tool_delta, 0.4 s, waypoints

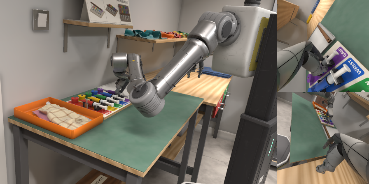R 401 304 1482, 0 100 0, -92 0 -40, 47, tips 12 8 134, 16 94 136, 7 47 81, -11 43 71. L -66 392 1214, -27 95 13, -44 0 -90, 8, tips 16 -33 134, 17 -66 135, 7 -49 68, -11 -47 60. Base. Camera 434, 3 29 96, 99 -11 0

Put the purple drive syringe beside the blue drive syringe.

R500499500499500499500t500500500i500499500m500500500r500500499 L501500502500500500492t500499500i500501500m500500500r500501500 B500499500
